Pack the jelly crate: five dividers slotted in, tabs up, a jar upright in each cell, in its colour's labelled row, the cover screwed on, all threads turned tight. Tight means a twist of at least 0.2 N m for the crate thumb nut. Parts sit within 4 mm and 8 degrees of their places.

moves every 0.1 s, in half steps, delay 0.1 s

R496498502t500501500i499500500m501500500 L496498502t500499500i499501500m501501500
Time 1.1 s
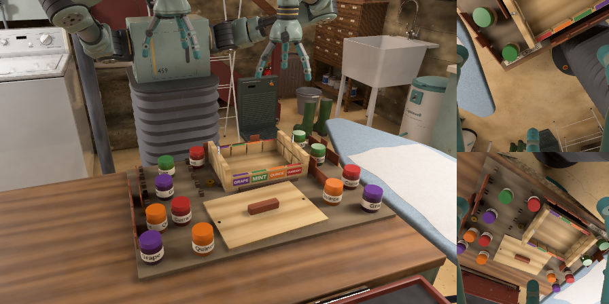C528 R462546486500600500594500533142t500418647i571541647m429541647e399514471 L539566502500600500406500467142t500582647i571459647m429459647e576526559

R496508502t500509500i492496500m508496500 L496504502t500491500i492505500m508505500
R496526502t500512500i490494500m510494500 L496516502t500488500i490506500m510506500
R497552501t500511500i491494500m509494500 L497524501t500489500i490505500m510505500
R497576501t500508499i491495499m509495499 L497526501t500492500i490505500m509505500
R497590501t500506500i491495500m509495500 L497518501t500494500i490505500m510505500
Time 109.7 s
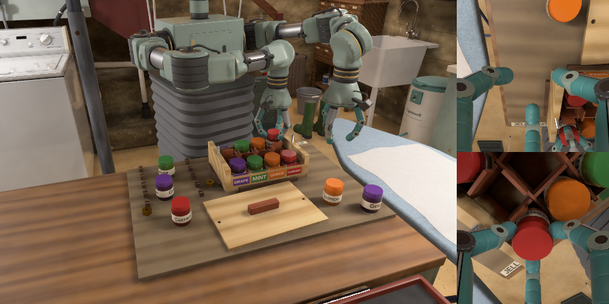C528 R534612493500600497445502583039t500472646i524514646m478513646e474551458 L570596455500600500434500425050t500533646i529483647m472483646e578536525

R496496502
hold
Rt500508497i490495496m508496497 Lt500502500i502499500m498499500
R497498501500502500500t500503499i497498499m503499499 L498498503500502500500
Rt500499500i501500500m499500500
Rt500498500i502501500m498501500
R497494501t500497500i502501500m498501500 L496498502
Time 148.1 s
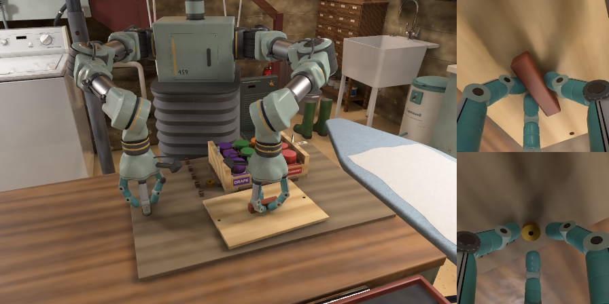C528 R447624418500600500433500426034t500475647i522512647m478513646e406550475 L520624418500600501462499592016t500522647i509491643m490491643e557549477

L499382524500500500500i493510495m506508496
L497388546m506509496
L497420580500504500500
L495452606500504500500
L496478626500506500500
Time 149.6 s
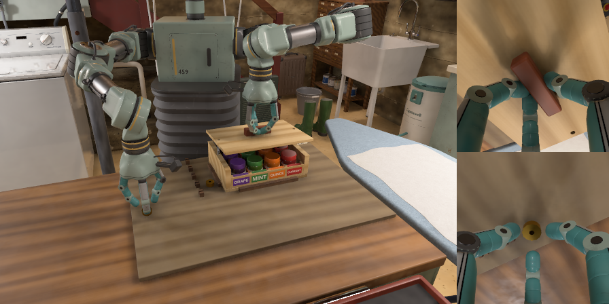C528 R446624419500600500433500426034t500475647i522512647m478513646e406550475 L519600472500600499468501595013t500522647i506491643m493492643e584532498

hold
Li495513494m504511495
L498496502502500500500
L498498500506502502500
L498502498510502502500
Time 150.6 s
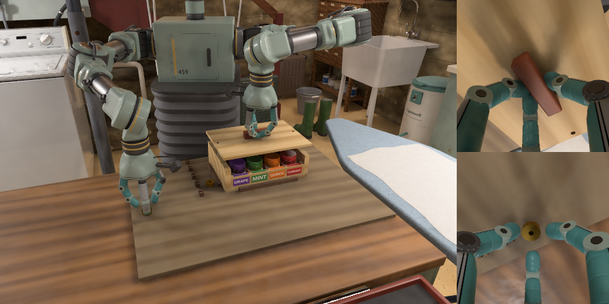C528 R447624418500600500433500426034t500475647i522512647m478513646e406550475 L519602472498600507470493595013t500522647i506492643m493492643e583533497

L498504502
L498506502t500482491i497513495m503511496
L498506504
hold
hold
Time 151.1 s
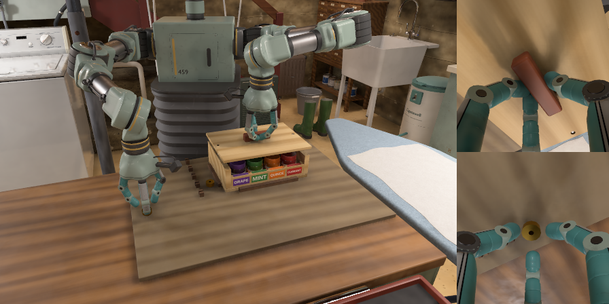C528 R446624418500600500433500426034t500475647i522512647m478513646e406550475 L519604472498600506470493595013t500523647i506492643m493492643e583534496

L498496502
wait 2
L498502502
L498510502
L498516502t500481491i498513495m502511496
L498516502
L498516502
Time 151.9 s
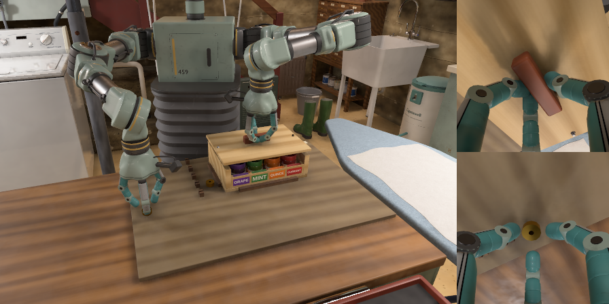C528 R446624419500600500433500426034t500475647i522512647m478513646e406550475 L519606472498600507470493595013t500523647i506492643m493492643e583536496

L498514502
L498508502500500498500
hold
hold
Lt500485494i496506498m501508498
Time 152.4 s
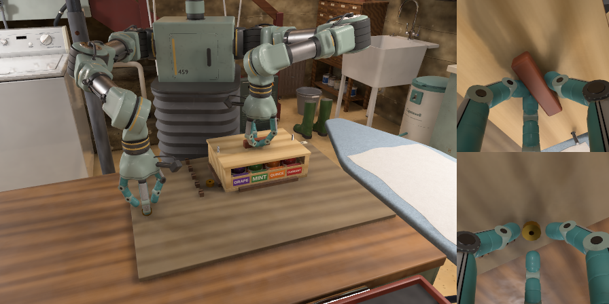C528 R447624419500600500433500426034t500475647i522512647m478513646e406550475 L519609471499600507470493595013t500523647i506492643m493492642e583537495

Lt500495498i500503499m500503499
Lt500501500i501500500m499500500
L498494502t500502500i502499500m498499500
L498474502t500503500i503499500m497498500
L496452502498498500500t500504499i504498500m496498500
L484436495498486500500t500504499i511496502m490496502
L470440485498468498500t500501500i512496503m490497503
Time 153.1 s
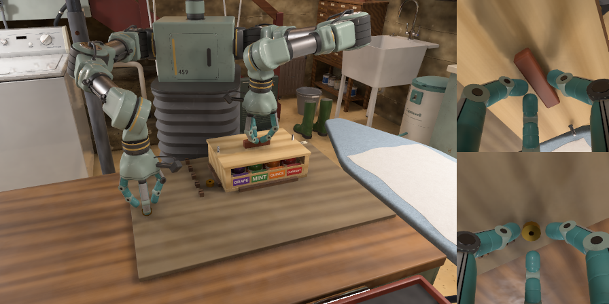C528 R447624419500600500433500426034t500475647i522512647m478513646e406550475 L519604471499600506469494595022t500528647i510490643m489490643e583535496

L447460470498442498500t500498500i510497503m491498503
L433484460496420496500i506499502m494499502
L422504452496406496500
L418510453494402496500i502500501
L418510451494402496500
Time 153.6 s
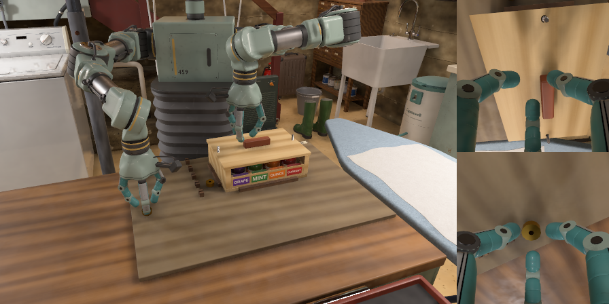C528 R446624418500600500433500426034t500475647i522512647m478513646e406550475 L506599463499600503426497567035t500526647i521487646m478487646e573532489

L418510453496402496500
L418510453498402496500i501500500
L420512452498402494500
L427518456498406494500
L439528462498414494500
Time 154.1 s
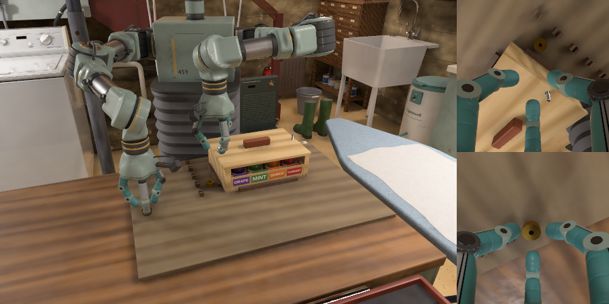C528 R446624419500600500433500426034t500475647i522512647m478513646e406550475 L488602452502600501400502497036t500526647i523487647m478487646e554536478

L455560475498442496500
L472588485498470498500
L488596494
L496578498
L500544502
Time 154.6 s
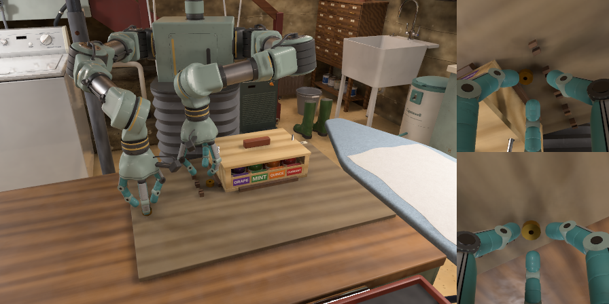C528 R446624419500600500433500426034t500475647i522512647m478513646e406550475 L480618446504600502407504464036t500526647i523487647m478487646e542546473

L500518504
hold
L500498504
hold
Lt500504500i503498500m496497501
L500498502500502500500t500510500i508495500m491495501
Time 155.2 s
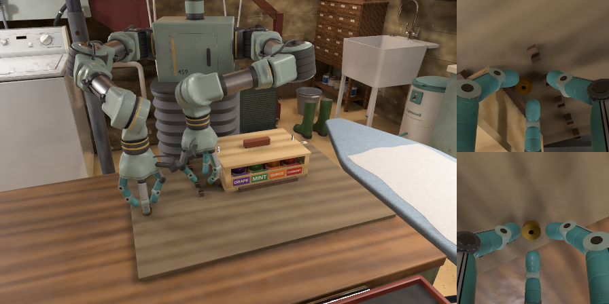C528 R446624419500600500433500426034t500475647i522512647m478513646e406550475 L480622447504600501407504464036t500526647i523487647m478487646e542550473

Lt500509500
Lm494497500
L500498504
L504506506
L508516508498498500500
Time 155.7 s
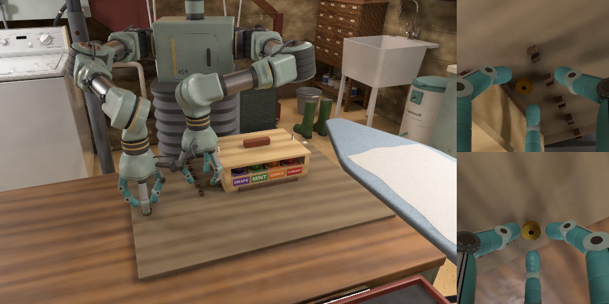C528 R446624419500600500433500426034t500475647i522512647m478513646e406550475 L480622447504600501406504465055t500536647i531482647m469482647e542550473

L510522508
L510522506
L508518504
L504518504
L502516504
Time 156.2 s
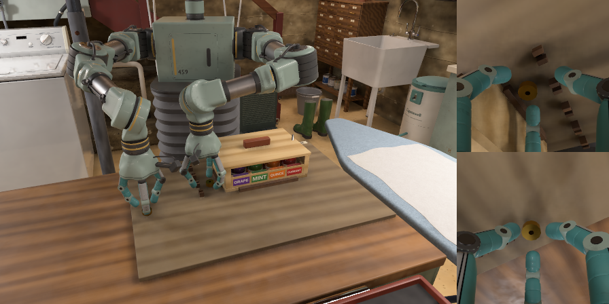C528 R446624419500600500433500426034t500475647i522512647m478513646e406550475 L482626447504600501407503464056t500536647i531482647m469482647e544553473

L500514504
L500508504
hold
hold
L504500500t500496500i496502500m504502500
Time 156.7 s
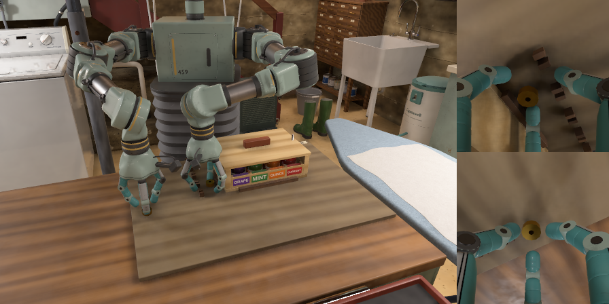C528 R446624419500600500433500426034t500475647i522512647m478513646e406550475 L482629448503600500407503464055t500536646i531482647m469482647e544555473

L508500500t500488500i489506500m511506500
Lm511506500
L506500502t500488500i489506500m511506500
L504500502500500500500t500488500i490506500m511506500
L502500502500500502500t500497499i496503498m505503498
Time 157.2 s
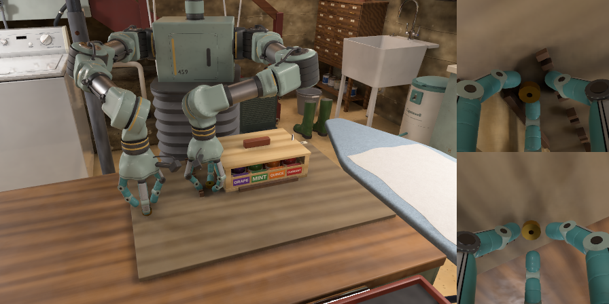C528 R446624419500600500433500426034t500475647i522512647m478513646e406550475 L483629447503600500407503465030t500523647i519488647m480488647e545555473

L502502502498500504500t500493497i491506495m510506495
L500502502498500506500t500492495i487507492m513507492
hold
Lt500493497
hold
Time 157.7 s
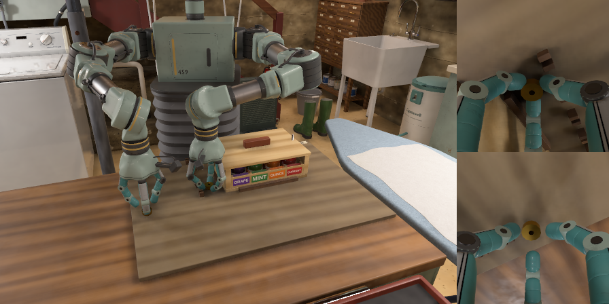C528 R446624419500600500433500426034t500475647i522512647m478513646e406550475 L483630447500600500407500464019t500517645i516492645m485492645e547556474

Lm511505495
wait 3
L500496502
L498488502
L494480500
L490472500
L490466500
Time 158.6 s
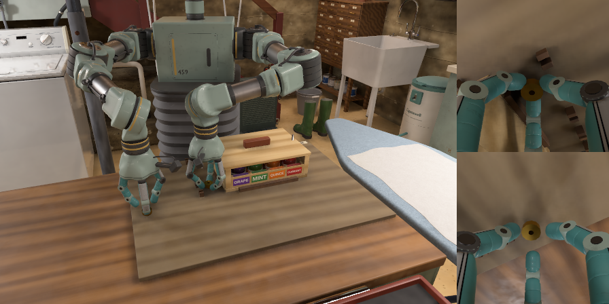C528 R446624419500600500433500426034t500475647i522512647m478513646e406550475 L483628447500600500407500464019t500517645i516492645m485492645e547555474

L492454500
L496438502
L500414502
L504396504500496500500
L514402510500480500500e514452510
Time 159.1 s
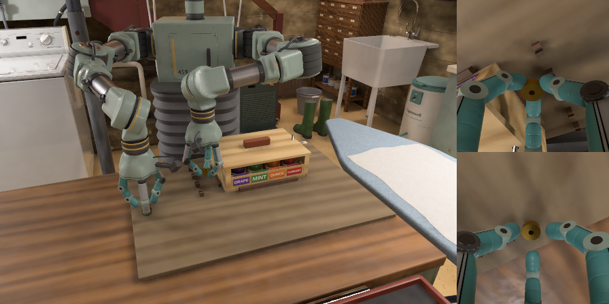C528 R446624418500600500433500426034t500475647i522512647m478513646e406550475 L482615447500600500407500464019t500517645i516492645m485492645e546548474

L527424519500460500500
L543456529500434500500
L553476532500416500500
L561490536502406500500
L563494538502404500500
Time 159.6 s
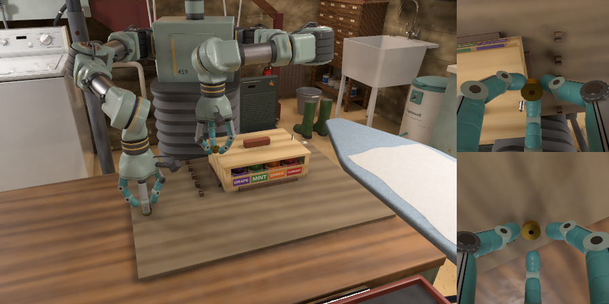C528 R446624419500600500433500426034t500475647i522512647m478513646e406550475 L490603451500600499429499429019t500517645i516492645m485492645e554541477

L561494538500404500500m512504494
L561494538500402498500
L561494538500402500500
L561494538502402500500
L561494538502404500500
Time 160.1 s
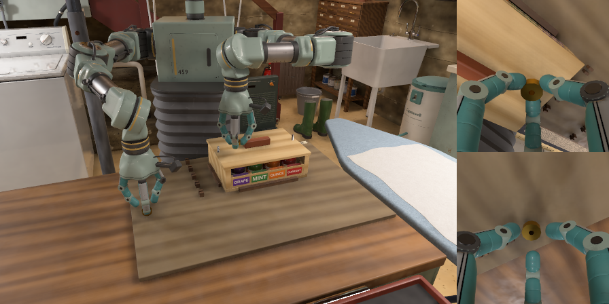C528 R446624419500600500433500426034t500475647i522512647m478513646e406550475 L504602459500600499497499400019t500517645i516492645m485492645e568545483

L561494538502404500500
L561494538500404498500
L561494538500402498500
L559494538500402500500
L559494538500402500500
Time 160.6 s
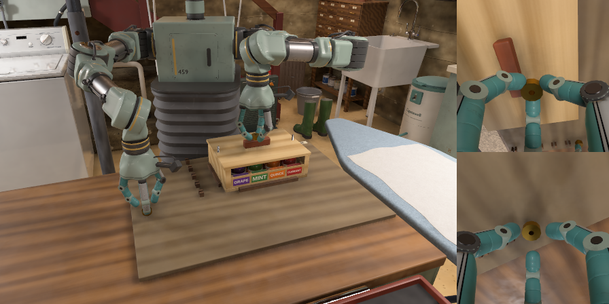C528 R447624419500600500433500426034t500475647i522512647m478513646e406550475 L518601467500600500566500425019t500517645i516492645m485492645e582549492

L559494538500404500500
L561492536500404500500
L561494536500404500500
L561492538502404500500
L559494538502404500500i487505494m511505495
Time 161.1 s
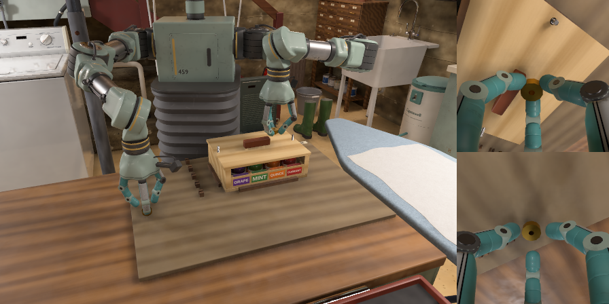C528 R447624419500600500433500426034t500475647i522512647m478513646e406550475 L533600475500600499600500490019t500517645i516492645m485492645e594553504

L557494536500406500500
L551498534500416498500
L545502529500428498500
L531510521502448500500
L518516513500468500500
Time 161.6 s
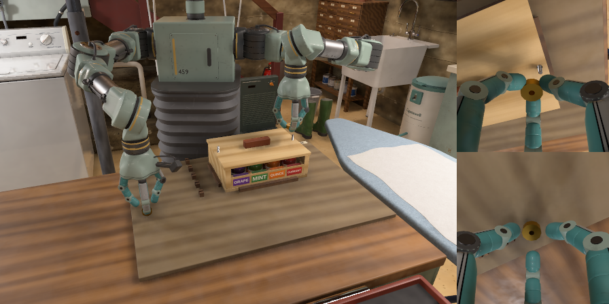C528 R447624419500600500433500426034t500475647i522512647m478513646e406550475 L545600482500600500585500553019t500517645i516492645m485492645e602556517

L508514508500484500500
hold
hold
Lm512504494
hold
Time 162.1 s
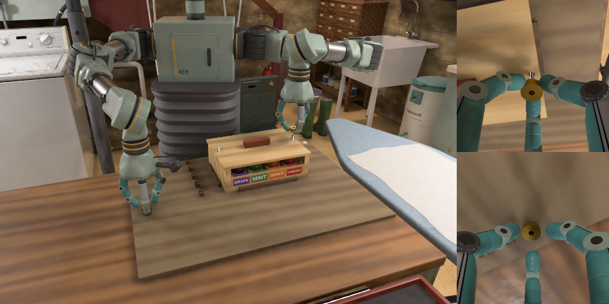C528 R446624419500600500433500426034t500475647i522512647m478513646e406550475 L547603483500600500578500562019t500517645i516492645m485492645e604558520

R498500504
R498512504 L498500502
R496524506 L498504502498500502500
R496530506 L498508502
R496528506 L498508504
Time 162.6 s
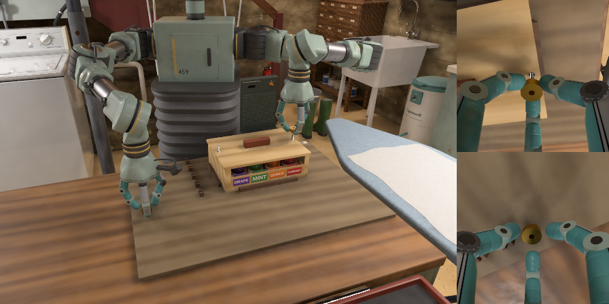C528 R446627419500600500433500426034t500475647i522512647m478513646e406552475 L547604483499600500579501562019t500517645i516492645m485492645e604558520

R498518504 L498508504500500502500
L498506502
L498506502
L498506502
L498508502
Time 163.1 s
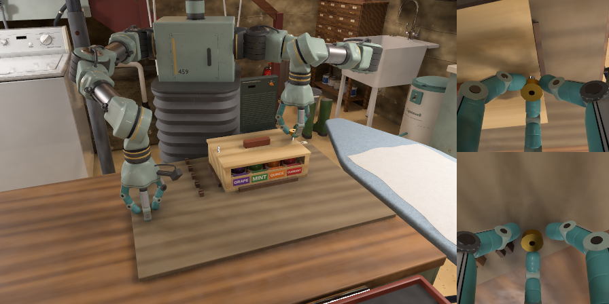C528 R446629419500600500433500426034t500475647i521512646m478513646e406554475 L547606483498600500578502562019t500517645i516492645m485492645e605559522

L498508502
L498510502
L498510502
Rt500499500 L498508502
hold
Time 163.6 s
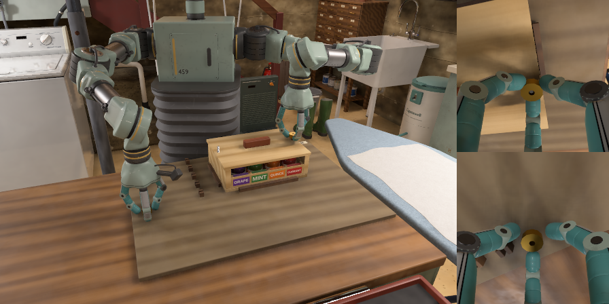C528 R446629419500600500433500426034t500475647i521512646m478513646e406554475 L547609483498600500578502562019t500517645i516491645m485491645e605561522

hold
Rt500504500i497498500m503498500
R498500504500502500500t500510500i496498500m508495500
Rt500505500m506497500
Rt500505500i496498500m504498500
Rt500503500i496498500m501500500
Rt500501500i496498500
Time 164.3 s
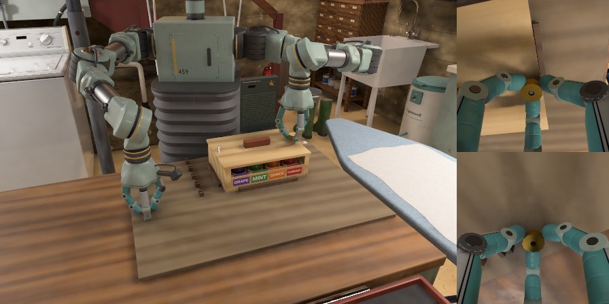C528 R446629419500600500433500426023t500482647i518510647m484510647e406554475 L547609483498600499578502562019t500517645i516491645m485491645e605561522

Rt500503498i497498498m504498498
R498498504t500507497i492495496m509494496
R502484508500496500500t500511495i487493493m514491493
R509464516500492500500i487493493m514492492
R523448531500476500500m513492493 Li486505494m512503495
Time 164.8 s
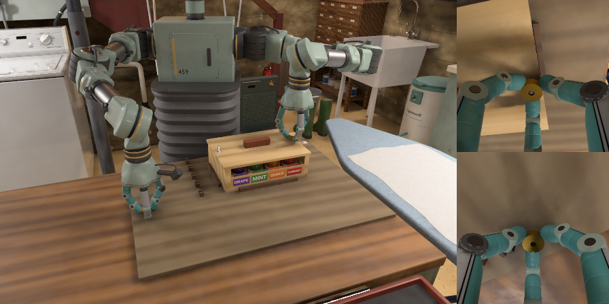C528 R447629419500600500433500425019t500483646i516509646m485509646e406554475 L547609483498600500578502562019t500517645i516492645m485492645e605561522

R537444547500460500500
R552448558500448500500
R558452564500444500500t500510495e504470504
R560456566500444500500
R560458568502444500500
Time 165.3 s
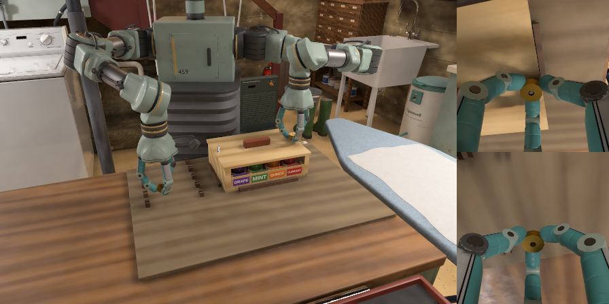C528 R457618430500600500461500408019t500483646i515509646m485509646e404545476 L547609483498600500578502562019t500516645i516491645m485491645e605561522

R560456566502444500500
R560456566502444500500
R558456566500442498500
R558458568500442498500
R558458566500444500500
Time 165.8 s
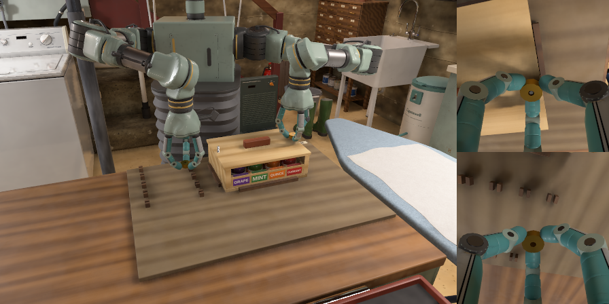C528 R471608444500600500505500400019t500483646i515509646m485509646e409537477 L547609483498600500578502562019t500516645i516491645m485491645e605561522

R560458566500444500500
R560456566500444500500
R558460566502444500500
R554472560502446500500
R546488553502452500500
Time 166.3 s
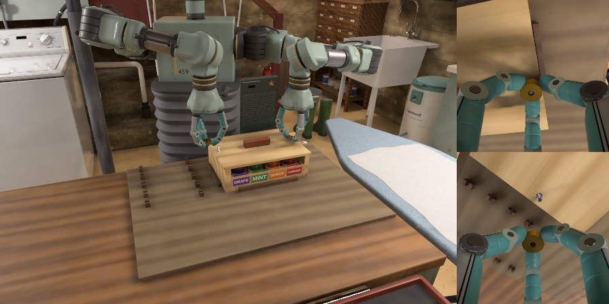C528 R484600459500600500547500412019t500483646i515509646m485509646e417529478 L547609483498600500578502562019t500516645i516491645m485491645e605561522

R531512537500468498500
R517528521
R504526510
R500512504
hold
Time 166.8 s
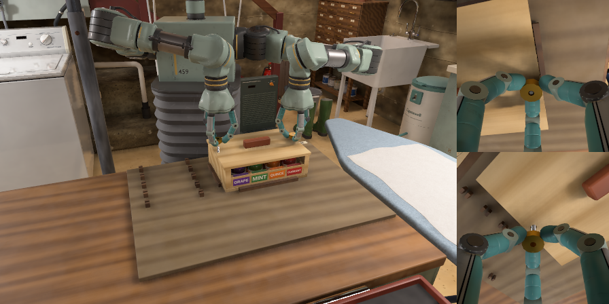C528 R490603464500600500562500422019t500483646i515509646m485509646e422530478 L547609483498600500578502562019t500516645i516491645m485491645e605561522

hold
R498502502498500500500
R498506502498500502500
R498508502
R498506502498500502500
R498506502 Lt500495498i486506493m512504495
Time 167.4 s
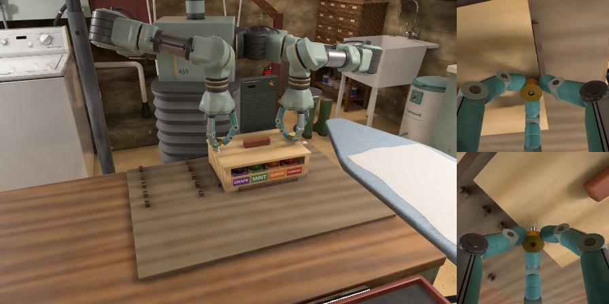C528 R490604464499600499562500422019t500483646i515509646m485509646e423531478 L547609483498600500578502562019t500516645i516491645m485491645e605561522

R498506502
R498506502
R498504502
R498506502
R498510502
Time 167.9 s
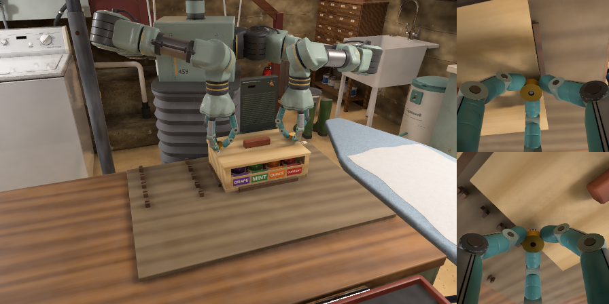C528 R490606464499600499562500422019t500483646i515509646m485509646e423532478 L547609483498600500578502562019t500517645i516491645m485491645e605561522

R498512502
R498510502
hold
hold
R498500502
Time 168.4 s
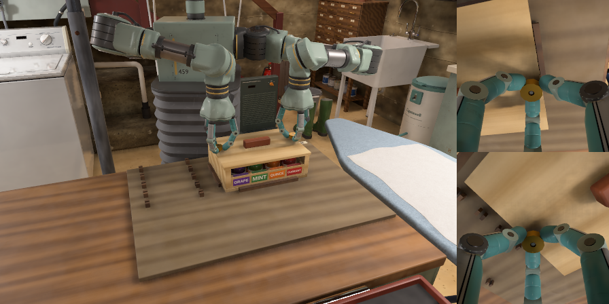C528 R490608464499600499562499422019t500484646i515509646m485509646e423533478 L547609483498600499578502562019t500517645i516491645m485491645e605561522

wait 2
R498500502502516498500 L496498502500516498500
R498500502502534498500 L496498502500534496500
R498500502502562498500 L496498502500562496500
R498500502502584498500 L498500502500584498500
R498500502502610498500i489494495m513491493e498524494 L498500502500608498500
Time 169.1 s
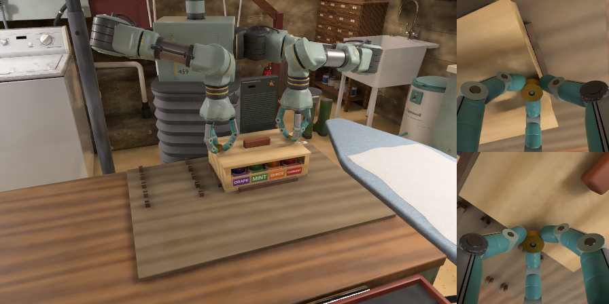C528 R490609464500600500542500409019t500483646i515509646m485509646e423534477 L547609483500600500591500541019t500517645i515491645m484492645e605560521

R498500502500628500500 L498500502500624498500
R498500502500638500500 L498498502500632498500
R498500504500640500500 L498498502502634500500
R498500504500640500500 L498500502502634500500
R498500504500640500500e498526496 L498500504500634500500
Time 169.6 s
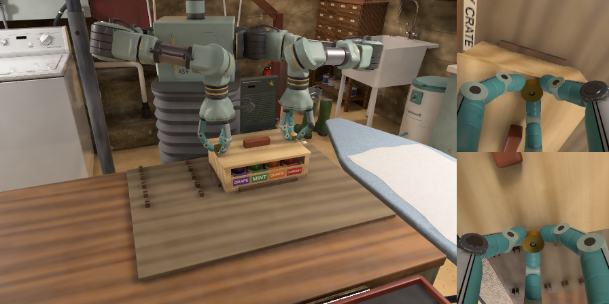C528 R490609464500600500448500415019t500483646i516509646m485509646e422538477 L547609482500600500586500449019t500517645i515491645m484492645e605557521

R498500502500640500500i487495494 L498500504500636500500
R496500504500640500500 L498498504500636500500i487507493m514502494e498484500
R496500504500640500500e500534494 L498498504500636498500
R496500504500642500500 L498500504500634500500
R498500504500642500500 L500500504500634500500
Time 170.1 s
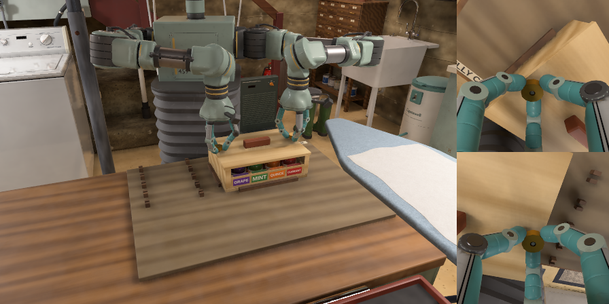C528 R490609464500600500400500505019t500483646i516509646m485509646e421542476 L547609482500600500499500400019t500517645i515491645m484492645e605554521

R498500504500640500500 L500498504500634500500
R498500504500640500500 L500498504500634500500
R498500504500640500500 L500500504500634500500
R498500504502640500500 L500500504500634500500
R496500504502640500500 L500498504500634500500i488507494m514501495
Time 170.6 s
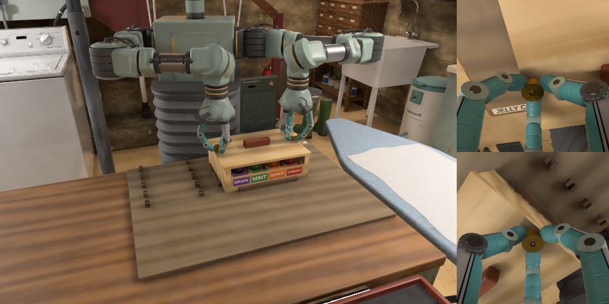C528 R490609464500600500457501590019t500483646i516509646m485508646e420549475 L546609483500600500414500449019t500518645i515492645m484492645e605552522

R496500504502640500500e504540500 L500498502500636500500e500486500
R498500504500640502500 L500498502500636500500
R498500504500640502500 L500500502498634500500
R498500504500638502500 L500500502498634500500
R498500504500638500500e508542502 L500500502500634500500
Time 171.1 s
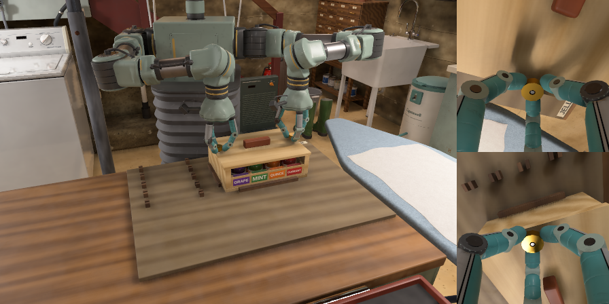C528 R490609464500600500559500581019t500483646i515509646m485508646e421556475 L547609483500600500413500549019t500518645i516493645m485492645e605549522

R498500504500638500500 L500498502500634498500e496482496
R498500504500640500500 L498500500500634498500
R498500504502636500500 L498498502500630500500
R498502502500612500500i489494494m513491492 L498500502500608500500i486505493m511502495
R498500502500580500500e506512502 L498498502500580500500
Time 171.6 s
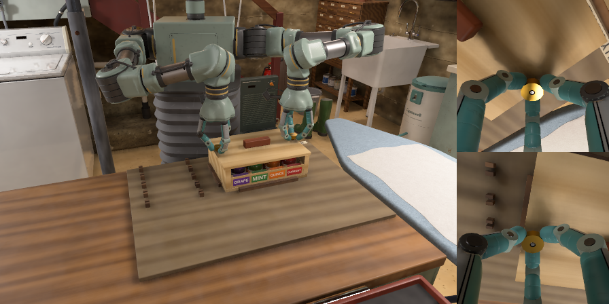C528 R490609464500600500599500488019t500483646i515509646m485508646e422564475 L547609483500600500496500600019t500517645i516493645m486491645e605546522

R498500502500544500500 L498500502500546500500
hold
hold
hold
R498500504500494500500t499508497i492496496m510493495 L498498500500492500500t500495498i490504495m509502496
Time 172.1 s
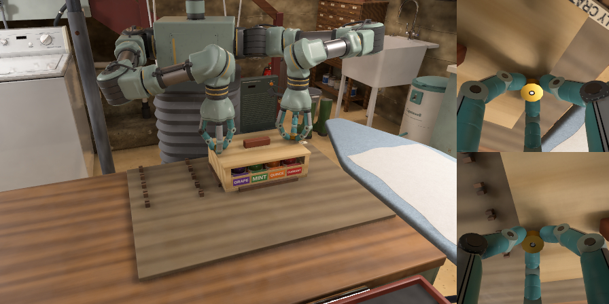C528 R490609464500600500592500462019t500483646i515509646m485508646e423566476 L547609483500600500524500597019t500517645i516492645m485491645e605545522

R498500504500484500500t500503499i497499499m503498499 L498498500500482500500t500498500i496501499m503501499
R498500502500458500500t500499500i501500500m499500500 L498498500500458500500t500501500i501500500m499500500
R498500502500430500500t500498500i502501500m499501500 L498498500498430498500t500502500i502499500m498499500
R496500502500398500500t500497500i503501500m498502500 L498500500498400498500i501498500m498499500
R498498502500376498500t500497500i503502500 L498498502500380500500t500501500
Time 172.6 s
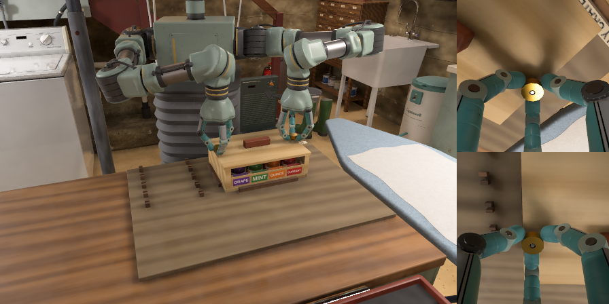C528 R490609464500600500599500489023t500481646i516510646m482509646e422564475 L547609483500600500495500600023t500519646i518492646m484490646e605546522

R498496502500364498500i502501500 L498496502500370500500
R498496502500362500500 L498496502500368500500
R498494502500362500500m499501500e498466498 L498496502498368500500
R498496502500362500500t500499500m499501500 L498496502498366500500t500500499
R498496502500360498500i501501501m499501500 L498496504500366500500i501500500m499499500e498504498
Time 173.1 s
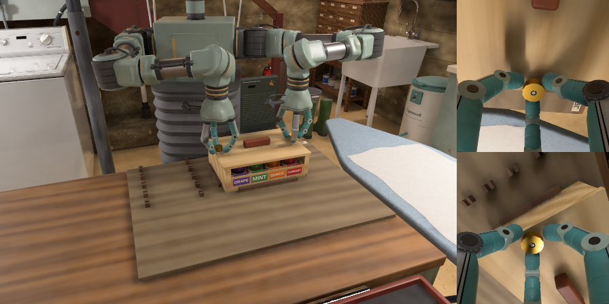C528 R490609464500600500560500580027t500478646i519511646m481510646e421556475 L547609482500600500414500550024t500520646i518490646m483490646e605549521

R498496502500360500500t500499500 L498496502500366500500
R496496502500362500500t500499500m499501500 L498496502500368500500
R498496502500362500500i501500500 L498496502500366500500t500500501
R498496504500362498500 L498498504500366500500t500501501i501499500m499500500
R498496504500360498500 L498496502498366500500t500502502i501498501m498500501
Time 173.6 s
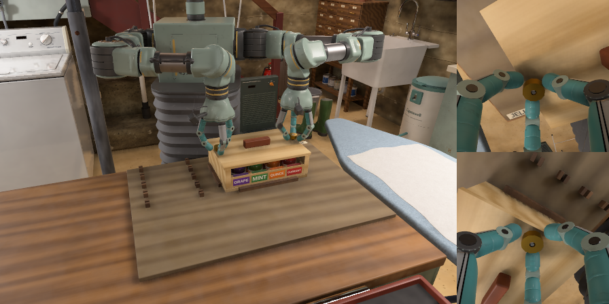C528 R490609464499600500458500591030t500477646i520512646m480511646e421548475 L547609483500600500413500452026t500521645i519490646m482489646e605550522

R496498502500362498500 L498496502498368500500t500501501
R498496502500362500500e504484502 L496496502500368500500t500501501
R498498502500362500500 L496498502500366500500t500501500m499499500
R498496502500360500500 L498496502500366500500
R498498502500360498500 L498498502500366500500
